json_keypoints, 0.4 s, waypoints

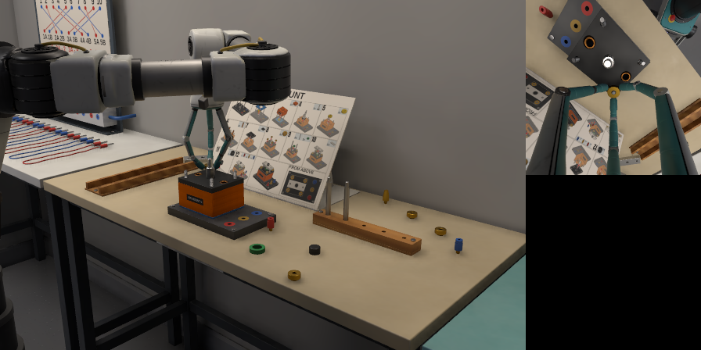R 465 -342 114, 0 0 -100, 25 97 0, 25, tips 0 -19 199, 17 10 199, -16 10 199. Base. Camera -829 -868 532, 91 27 -31, 28 -96 -1
{"arm": {"points": [464.8, -342.9, 233.7, 459.5, -364.2, 113.6, 470.6, -320.7, 113.8], "thumb": [0.0, -18.6, 199.0], "index": [17.2, 9.7, 199.2], "middle": [-15.5, 9.6, 199.3]}, "base": [0.0, 0.0, 0.000]}

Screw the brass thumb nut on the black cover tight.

{"arm": {"points": [465.1, -343.2, 235.5, 481.6, -359.7, 115.3, 447.4, -325.5, 115.7], "thumb": [0.0, -20.7, 199.0], "index": [17.3, 9.8, 199.2], "middle": [-17.1, 10.7, 199.3]}, "base": [0.0, -0.1, 0.000]}
